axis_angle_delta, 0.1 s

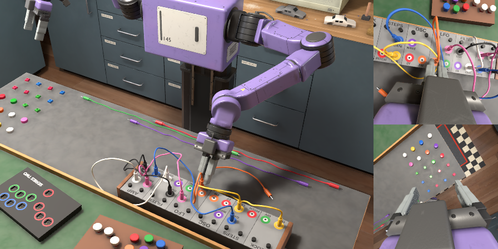R 354 -477 249, 39 -19 -90, -43 -90 0, 94. L 596 327 91, 57 -2 -82, -4 -100 0, 10. Base. Camera 1394 691 972, -70 -37 -62, -46 89 0

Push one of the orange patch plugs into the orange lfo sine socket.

right position: 0.0 0.0 0.0
left position: 0.0 0.0 -0.1; rotation: -0.54 -0.78 -0.31 0.1; gripper: 0.0
base: 0.0 0.0 0.0
